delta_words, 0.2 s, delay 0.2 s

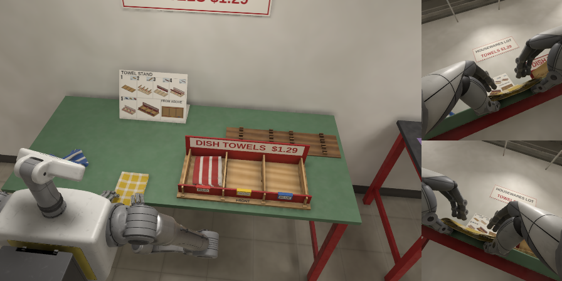R -353 1351 955, -26 40 88, 4 -90 42, 34, tips 14 23 134, 25 73 135, 6 75 135, -11 77 132. L -450 1352 967, 45 40 80, -5 90 -42, 31, tips 14 -25 134, 25 -70 136, 6 -73 135, -11 -74 132. Base. Camera 1363, 1 70 72, 100 -1 0

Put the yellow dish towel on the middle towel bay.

R up 2 near 1 close 11t501505500i500492500m501494500r500490500 L left 1 up 1 near 2 close 16t501493500i500510500m500508500r500510500 B500500500
